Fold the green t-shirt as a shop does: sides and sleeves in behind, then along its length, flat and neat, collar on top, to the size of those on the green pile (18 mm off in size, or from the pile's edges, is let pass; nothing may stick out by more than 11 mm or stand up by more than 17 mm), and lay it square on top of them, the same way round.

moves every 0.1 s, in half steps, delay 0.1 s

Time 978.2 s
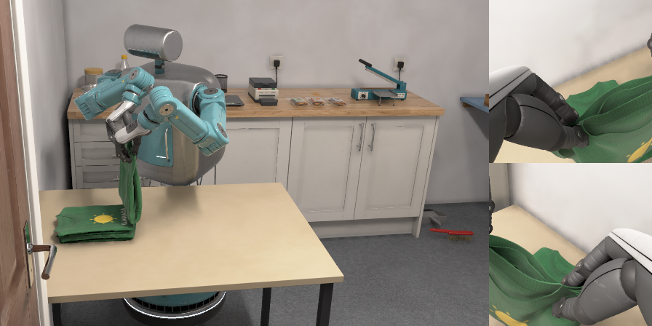C520 R411650680526591468410511458003t512532626i520549625m505551626e370636746 L422649649500593537596489526000t515462626i520446626m504446626e481642682

R507500499e501486499 L503498497499506499500e501486499
R506502497500502497500e500488500 L503498497500504497500e504482499
R507502499500502494500e500492500 L504500496500504497500e501484499
R507502499500504494500e500492500 L503502494500504497500e499486499
R507504499500504494500 L502502496502504496500e499486499
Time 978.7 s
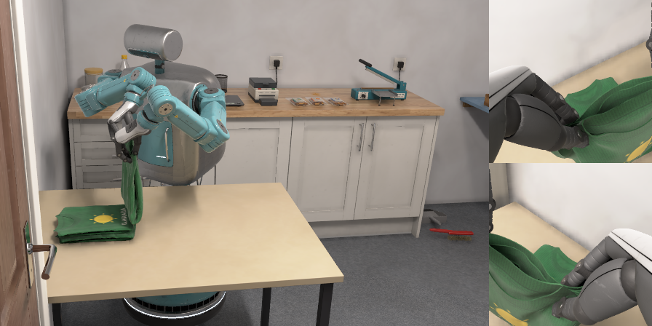C520 R413650680528590468409514460003t512532626i520549625m505551626e370633746 L423649648504593537597487522000t515462626i520446626m504446626e481639682

R509504498500504494500e501492499 L502502496502504496500e496486498
R509504498e500488500 L503502497502506496500e494488500
R506504497500502497500e499488501 L501502499
R504504499502502496500e500492500 L500504497500504497500
R503506500502502496500e496494501 L500506497
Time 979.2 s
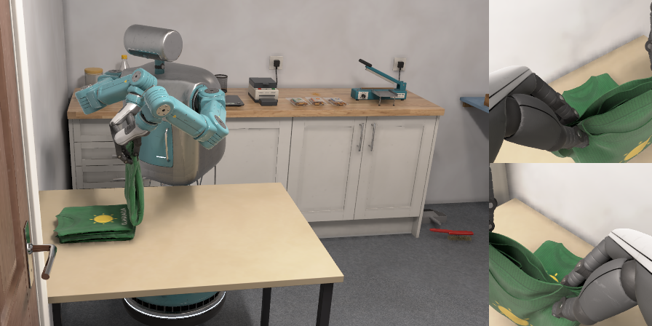C520 R415652679530590467409517462003t512532626i520549625m505551626e370631746 L424650648508592537597484518000t515462626i520446626m504446626e480636682

R503506500500502497500e497494500 L499506499501504499500
R503506500e497494500 L500504500
R501508501e493494501 L497506500501502499500e500494500
R500508500500500497500e493492501 L499508499e507492499
R500508500e494496500 L499508499499502499500
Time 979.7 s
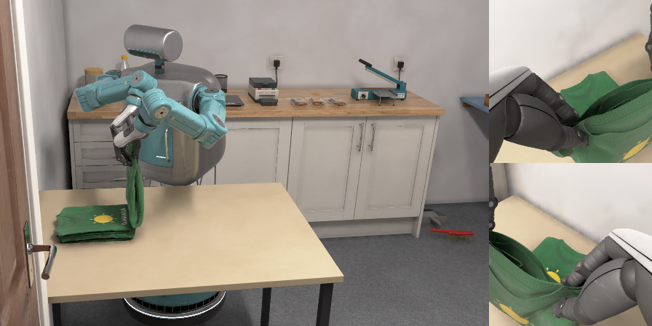C520 R416653679532589467409519463003t512532626i520549625m505551626e369630746 L423651647510592538597482516000t515462626i520446626m504446626e479635682

R500510500e494494500 L500508500
R499510501e493492501 L497510500
R497510500e493492501 L497510500
R497508500e493492501 L497508500
R499508499e497492500 L500508500
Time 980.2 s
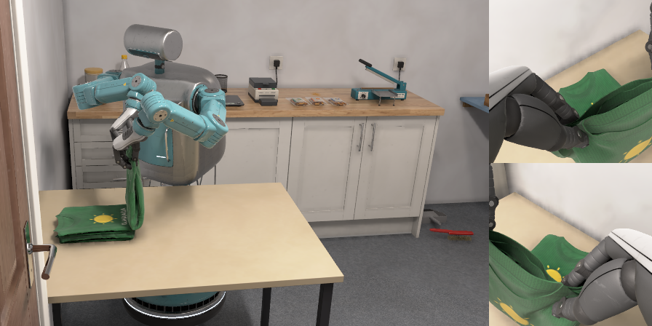C520 R415656679532589467409519463003t512532626i520549625m505551626e367628746 L423654647511592537597482515001t515462626i520446626m504446626e480636682

hold
hold
hold
L500500500501500499500
hold
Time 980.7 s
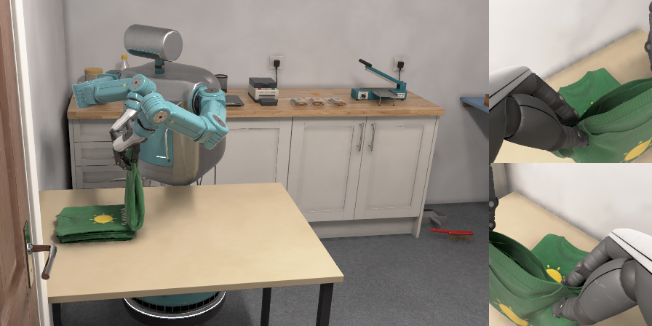C520 R415656679532589467409520463003t512532626i520549625m505551626e367627746 L423654647511592538597482515001t515462626i520446626m504446626e480636682

hold
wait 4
L500498503
hold
L500500500
hold
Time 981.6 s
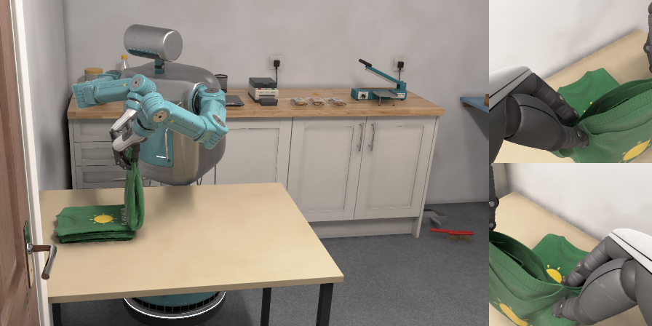C520 R415656679532589467409520463003t512532626i520549625m505551626e367628746 L423654648511592538597482515001t515462626i520446626m504446626e480636682

hold
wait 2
R497504500 L497504500
R492508500500502500500e494494500 L493508498
R487512498e490490501 L489512497500502500500
R487512498e486490502 L486512497
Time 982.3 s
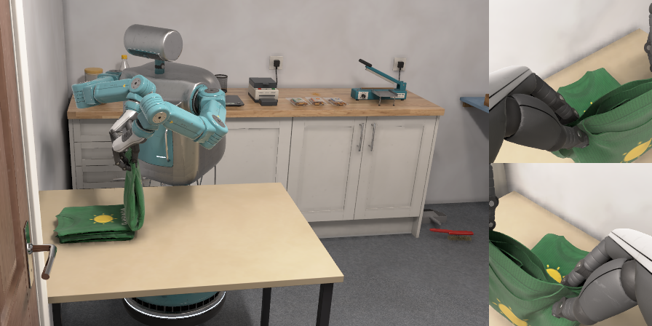C520 R414658679532589467409519464003t512532626i520549625m505551626e365627747 L422655647511592538597482515001t515462626i520446626m504446626e478636682

R487512498e487494501 L485512498
R486512497e486496502 L483514497
R482512495500502500500e484494504 L482514495
R482512495e487492504 L480512496499502501500
R482512495e489492502 L479512495
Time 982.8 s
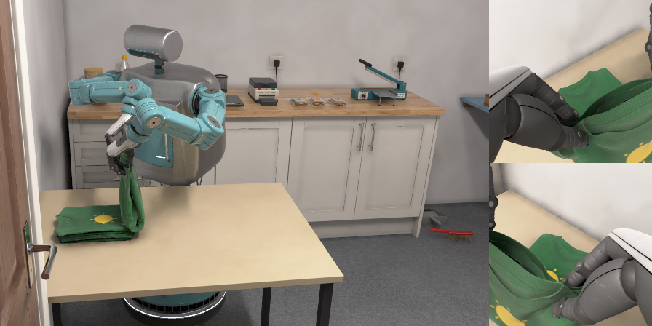C520 R410661678532589467408519465003t512532626i520549625m505551626e362625747 L418659646512592538597482514001t515462626i520446626m504446626e475637682

R479512495e484494504 L479512495497500500500
R476512495499502501500e484494504 L476514495496498501500
R476512495e484494504 L473512495
R477512496500502503500 L476512495497498503500
R477512496 L476514495497498503500
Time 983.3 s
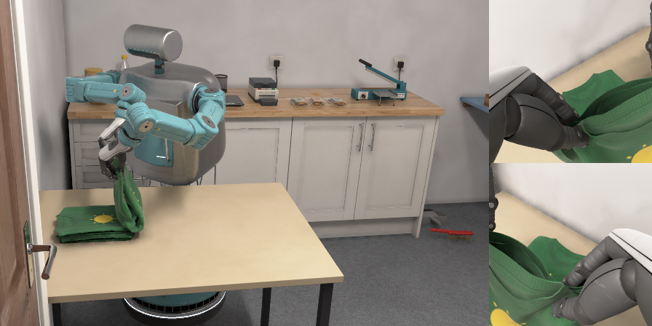C520 R405664677530589466408518466003t512532626i520549625m505551626e358624748 L412662645510593536597483515001t515462626i520446626m504446626e470638682

R479512495 L476514495496498504500
R479514495499500501500 L478514493
R479516495498502504500 L479516495497500503500
R479516495 L479516495496500504500
R479514495 L480516496
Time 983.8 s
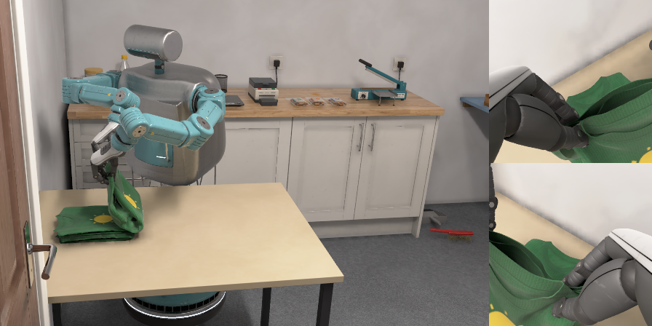C520 R399668676528589465407516467003t512532626i520549625m505551626e354626749 L406666644508594533598486516001t515462626i520446626m504446626e467639682

R480514496499500501500 L480514496497498503500
R482514495498500504500 L480514496497498503500
R485514495498502504500 L482514495496498504500
R486514497 L485514495
R486512497499502501500 L486514497497500503500
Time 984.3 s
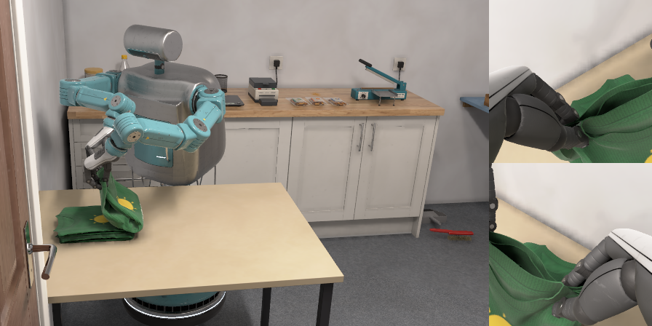C520 R394672675525590464406513467003t512532626i520549625m505551626e352628750 L401670642504595530598490518001t515462626i520446626m504446626e465641683

R486510497500500503500 L487512498497500503500
R487510498498500504500 L487510498496500504500
R490510498 L489510497
R493508498 L490510498499498501500
R496506498
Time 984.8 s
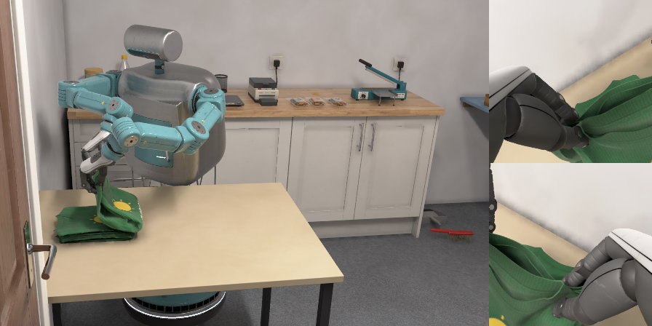C520 R391674674523590463406511467003t512532626i520549625m505551626e351629750 L397673642502596528598492518001t515462626i520446626m504446626e464642683

hold
hold
hold
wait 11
R496502498 L496504498500500503500
R492506500500500503500 L492506497
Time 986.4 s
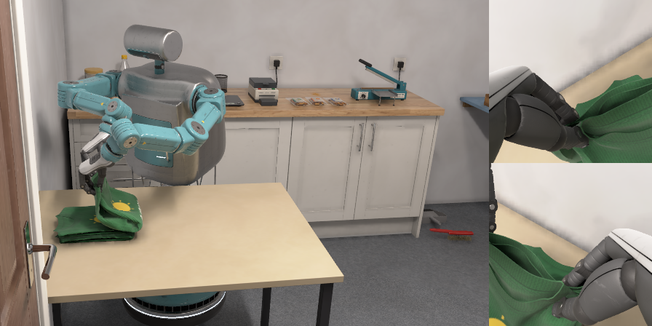C520 R391675674524590463406511467003t512532626i520549625m505551626e351630750 L397673641501596528598493519001t515462626i520446626m504446626e464643683

R487508498 L489510497497500503500
R489510497 L487510498
R487510495499502501500 L487512498497500503500
R486512497 L486512497498500504500
R483514497 L485514495497500506500
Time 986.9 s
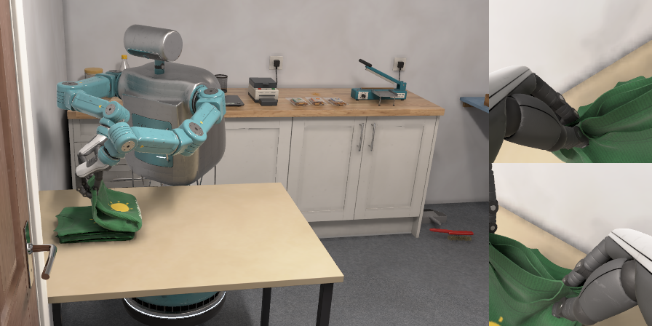C520 R387678673522590462406509468003t512532626i520549625m505551626e349631750 L394676641499597526598496520001t515462626i520446626m504446626e462644684

R483514497499500501500 L482516495
R483516497498500504500 L482518495497498503500
R483516497 L483518497496498504500
R485518495 L483520497496500504500
R483518494499502501500e493524504 L483518497496500504500
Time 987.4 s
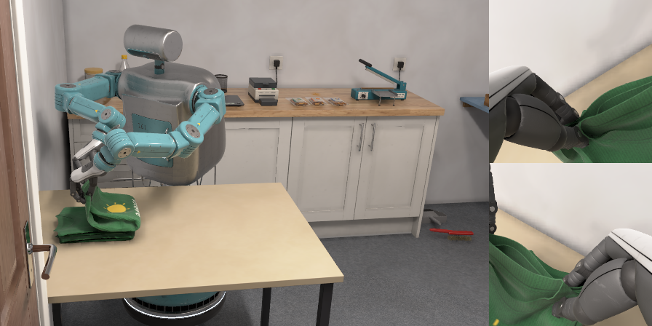C520 R383682672520590462406507468003t512532626i520549625m505551626e347633751 L389681640495597523598500520001t515462626i520446626m504446626e459646685

R482520495498502504500e493528504 L482518495496498504500
R482520498498500504500e493526504 L485520495497498506500
R483518497 L485522495497500506500
R486520497499500501500 L483522497496500504500
R486520497497500503500 L483522497496498504500
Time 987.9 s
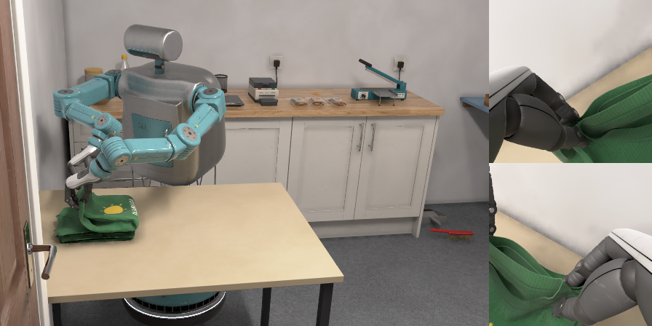C520 R379687671518590461405505468003t512532626i520549625m505551626e346639752 L384686638491598520598505521001t515462626i520446626m504446626e457648686

R486520497498500504500 L486522497496498504500
R486520497 L487520498496498504500
R486518497500500503500e497520503 L487520498496500504500
R487518498497500503500e496524504 L487518498497500506500
R490518498e497520503 L489518497
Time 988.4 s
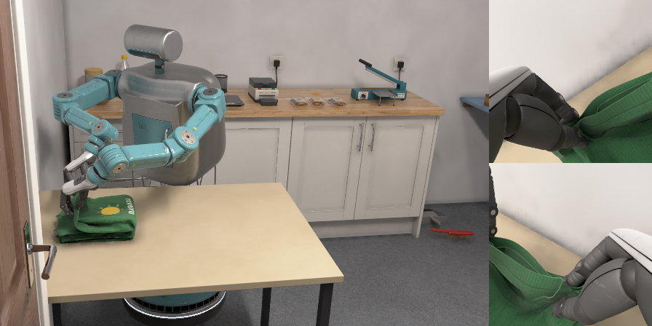C520 R375692670515590460405502468003t512532626i520549625m505551626e344643753 L381691638487598516597509522001t515462626i520446626m504446626e456651687

R492514497499500501500e500516503 L490516498497498503500
R490514498500502503500e501512501 L490516498
R492512500 L493516498497500503500
R493512498499500501500 L493512498
hold
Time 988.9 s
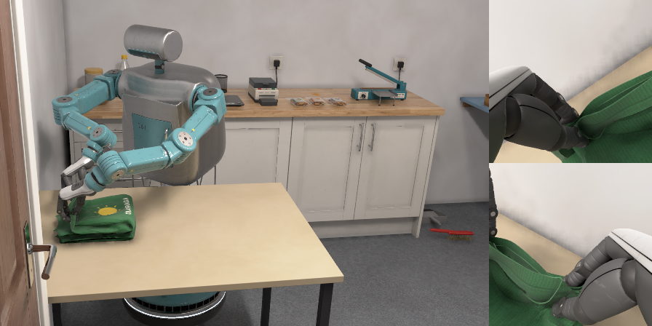C520 R373695669514590459405500468003t512532626i520549625m505551626e344646754 L379695637485598515597512522001t515461626i520446626m504446626e454653688

L499502499499500501500
L500500500
hold
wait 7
Rt504521493i500491496m500496497 Lt502480493i500511496m500505497
Rt503506497i501507500m499509499 Lt501498497i501496499m500493499
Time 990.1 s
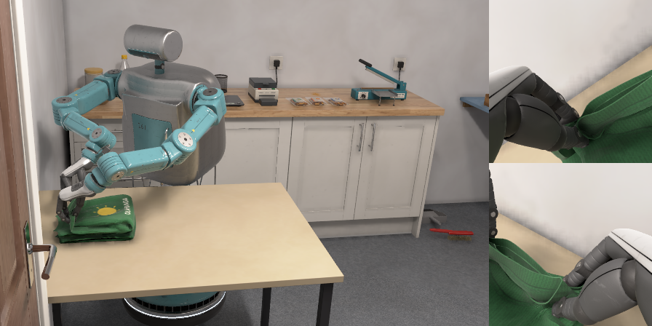C520 R373696669514590459405500468003t512532626i521549625m505551626e344646754 L378695637484598514597512522001t515461626i520446626m504446626e454653688

R500502500500500503500t503489499i501521501m499522501 Lt500516498i501483500m500485499
R499502499t502484499i500523500m500518500 L499500499t500522499i500481500m500482500
R497500500t502482500i499520499m500516500 L497500500t500522499i500481499m500484500
R497500500500500503500t500491500i500511499 L497500500500500503500t500511500i500491499
R497500500t500497500 L496500498
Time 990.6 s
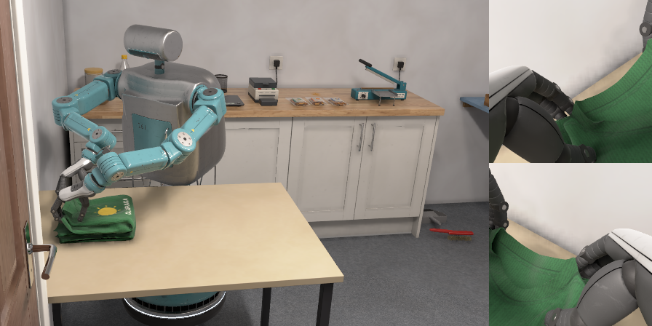C520 R372696669512590459405498468044t515517624i521575625m504575626e344646754 L378695637484598514597513522044t515483624i521423625m504424626e454653688

R496500498498500504500 L496500498498500504500
R493498498497500506500 L493498498
R493498498498502507500e503508500 L494500500498500504500t500499500
R493498498498502507500 L492498500497500506500
R493500498498500507500e503510500 L492500497495500507500
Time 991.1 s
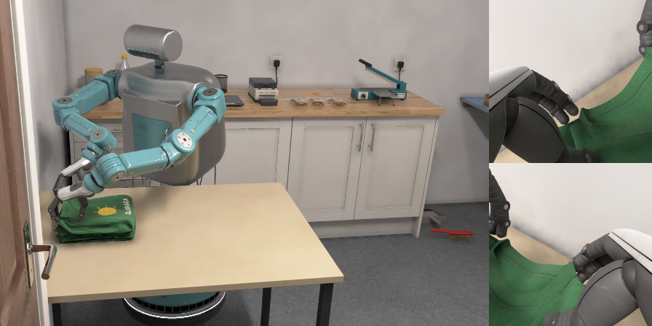C520 R370696669507590457405493469046t515516624i521577625m504577626e345647753 L376695637480597513596517522045t515483625i521423625m504423625e454654688

R492498497498500507500e503508500 L492498497495500507500
R490498498498502510500 L490500498497500508500
R490498498498502510500 L490500498497500508500
R490498498497500508500e501508501 L487498498495502507500
R489500497497500508500e503514503 L487498498495500507500
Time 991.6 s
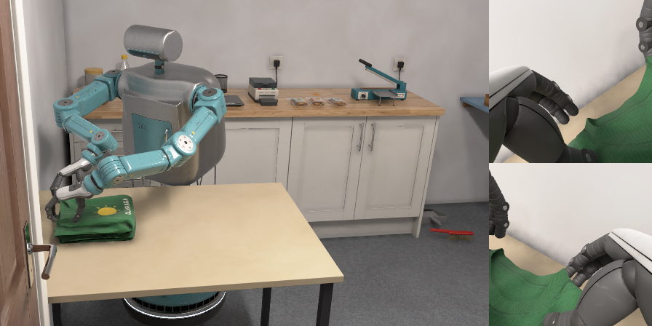C520 R368695668500590456406485470046t515516624i521577625m504577626e345649753 L373695636474596509595524520045t515483625i521423625m504423625e454656689

R487500498498500510500e503514503 L487498498495500507500
R489500497498500510500 L492502497497500508500
R489498497498500510500 L489500497497500508500
R489500497497502508500 L487500498495500507500
R489498497495502510500e501508501 L487498498495500507500
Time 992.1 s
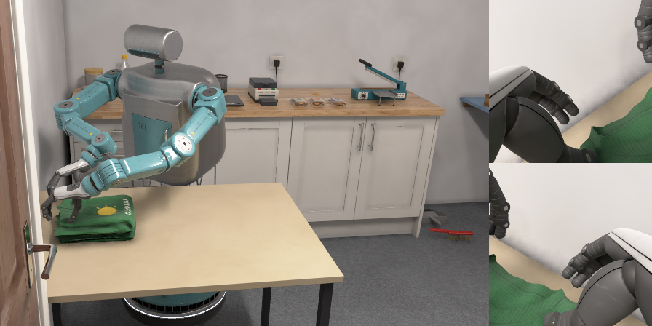C520 R364695667493588454407477471046t515516624i521577625m504577626e346650754 L370695635467594506593531520045t515483625i521423625m504423625e453657690

R487500498497500508500e500514503 L490500498495500507500
R487500498498500510500e500514503 L489500497495500507500
R489498497498500510500 L487498498495500507500
R492500497498500507500 L490500498497500506500
R492500497497500506500 L493500498497500506500
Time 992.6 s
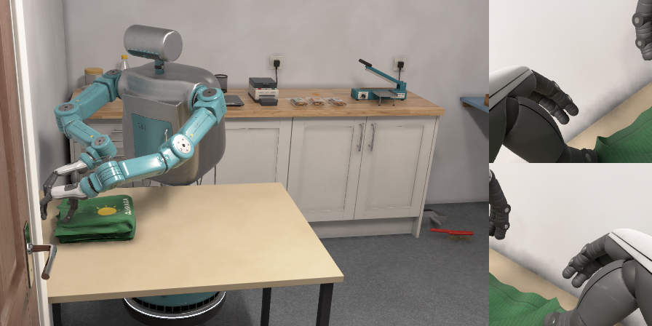C520 R361695667486587452409469471046t515516624i521577625m504577626e346653754 L367694634462592503591537518045t515483625i521423625m504423625e452658690

R492500500498500504500 L493500498497500506500
R494500500500500503500
hold
hold
hold
R500490500t500495500i500505500m500505500 L500490500500498500500t500505500i500495500m500495500
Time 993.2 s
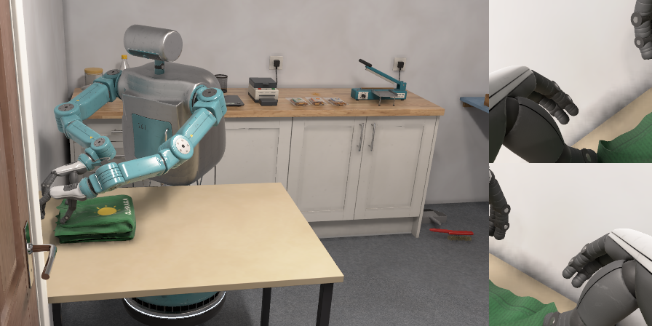C520 R360695667484586452410467471046t515516624i521577625m504577626e346653754 L366694634460591501590540518045t515483625i521423625m504423625e451659691

R500480500t500490500i500510500m500511500 L501480499499496499500t500511500i500489500m500489500
R500472503t500485500i500515500m500515500 L503472500497496500500t500516500i500485500m500485500
R501472504500498500500t500483500i500517500m500517500 L503472500497496500500t500518500i500484500m500483500
R501472501t500482499i499514500m500517499 L503472500t500517499i500486500m500483500
R501472501500498500500t500486498i499509499m500514499 L504470499499498499500t500513498i500490499m500486499
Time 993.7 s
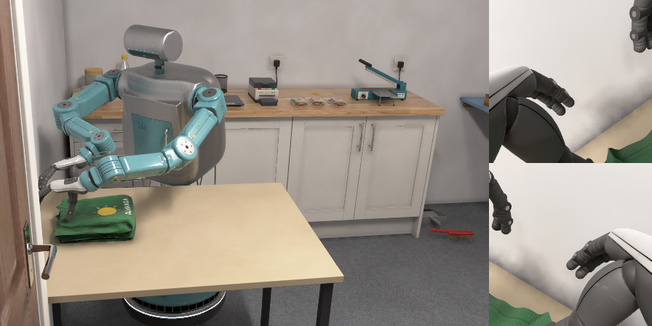C520 R360688667484586451410467471088t515495625i521599625m504598626e344650754 L367688634460592499590539520088t515505625i521401626m504402626e455659689

R503472503i500506499 L507470499i500493498
R505470506500498500500i500505499 L510470499501498499500m500497500
R511470506500498497500 L514472501503498497500
R514470506502498496500e496480498 L517470501504498496500i500499500
R518470508503498494500e499478499 L521470502506498495500e520480489
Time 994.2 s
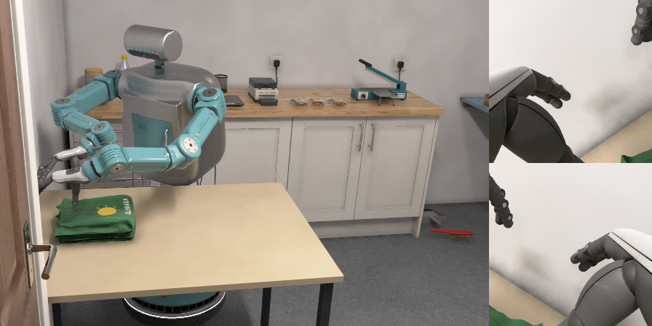C520 R362681668486586451410468469096t515488623i521606624m504606625e343646754 L369680634462592499590537522096t515512623i521394624m504394625e459657688

R519470509503498492500 L527468502507500493500
R526470511505498490500 L530468503507500493500
R529470511505498490500 L532470503509500492500
R532470511503498489500 L535470503510500490500
R533470513505498487500 L539472504510500488500
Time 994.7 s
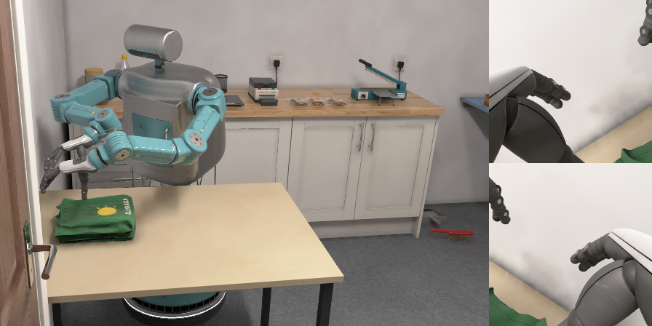C520 R369673671495589454409477466096t515488623i521606624m504606625e344642753 L378673635469595506592529525096t515512623i521394624m504394626e464651685

R535472514505498487500e506474495 L539472504510502488500
R536474516505498487500e506464495 L541474506510502488500
R536476513505498487500e506460495 L541476506510500488500
R536478513506498486500e507462496 L539478504510500488500
R533480513508498488500e507464496 L538480503510502488500
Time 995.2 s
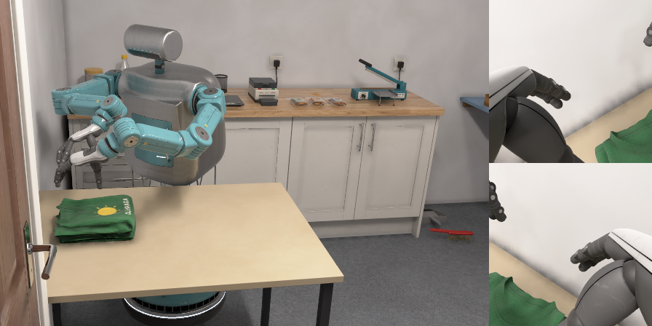C520 R379666675506591458407489464096t515488623i521606624m504606625e345634752 L389666636479597515595516526096t515512623i521394624m504394626e467646683

R531480513506498489500e509464498 L537480504510502488500
R531484513506498489500e509466498 L537484504509502489500
R533484513505498487500e511462498 L537484504509502489500
R533486513506498489500e510466499 L537486504509502489500
R532484511506498489500e511466500 L535484506508502488500
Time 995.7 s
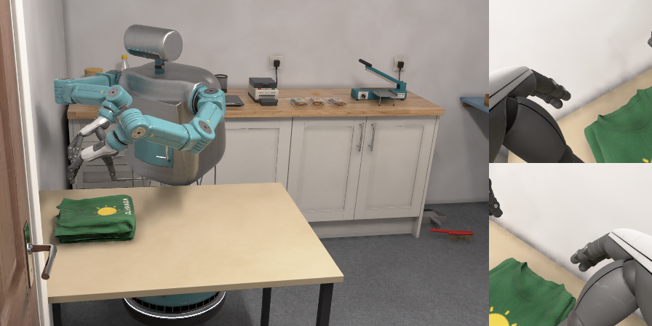C520 R388662678516591463407501462096t515488623i521606624m504606625e348625751 L399662638489597523597505525096t515512623i521394624m504394626e469641682

R531486510506500489500e510470502 L535486506508502488500
R531488510506500489500e513466502 L534488504508502488500
R532490511506498489500e513466502 L534492504508502488500
R529490511505498490500e513468502 L532490506509502489500
R528490510505500490500 L532492506507502490500
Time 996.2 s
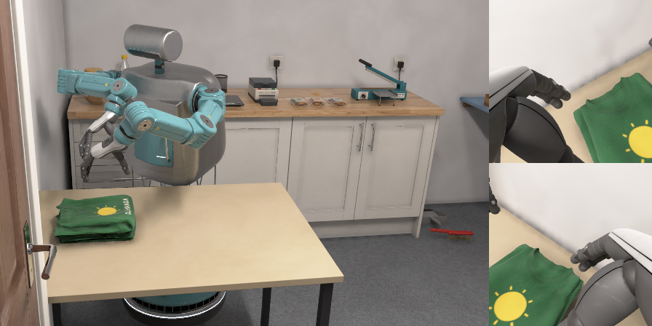C520 R396659681525591467408511462096t515488623i521606624m504606625e351617752 L408659639500596530597492524096t515512623i521394624m504394626e470636682

R527492508506500492500 L528492504506502489500
R527494508506498492500e511494498 L528494504506502489500
R525496509506498492500e508490500 L527494505505504490500
R522496509505500490500e510488499 L525496504506504492500
R521496508503500492500e507486502 L523496504506502492500
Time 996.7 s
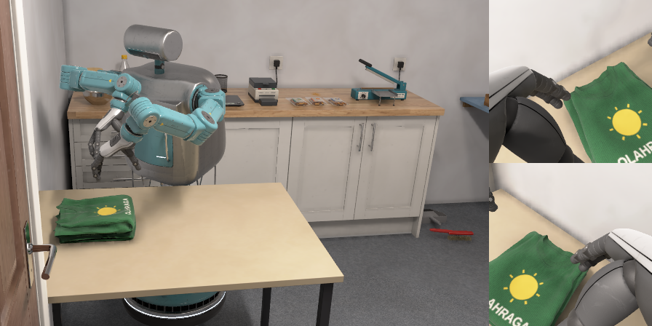C520 R403657683532590472410520462096t515488623i521606624m504606625e354614751 L416657640509594534596483521096t515512623i521394624m504394626e471633682

R518496505505500493500 L520498504505502493500
R517498506503500494500 L518498502503502492500
R511500503 L511500500
hold
R500500500
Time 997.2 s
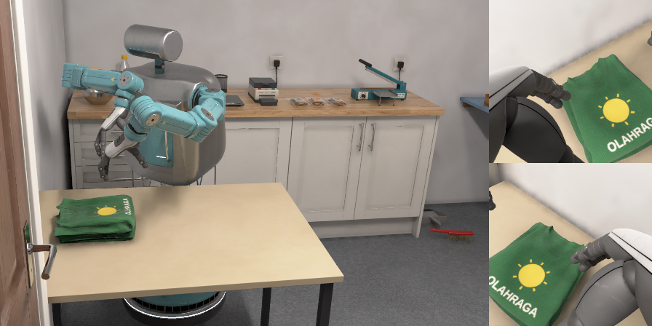C520 R407657685536589473411525463096t515488623i521606624m504606625e355613751 L419657641514592536596478519096t515512623i521394624m504394626e471631682

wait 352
Lt503499501i500499500
Lt525486502i501490496m500494499
Lt552455494i503477487m500485497
Lt556426475i504471480m500470490
Lt527411457i504474478m500463481
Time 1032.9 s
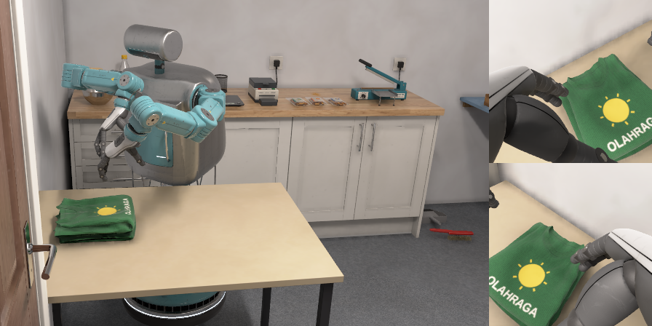C520 R407657685536590473411525463096t515488623i521606624m504606625e355613751 L419657641514592536596478519090t556486623i523379617m504383624e470631682

Lt489425457i503483484m501474484
Lm501486488
Li501494493m500493493
Lt492494497i500496495
hold
